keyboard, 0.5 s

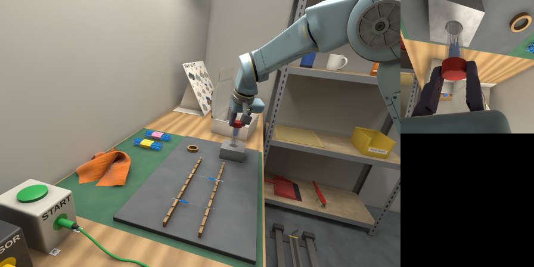R 133 224 660, -9 94 32, -96 0 -26, 33. Base. Camera 364, 4 39 92, 100 -10 0

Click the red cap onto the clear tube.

> f13 w2 x11
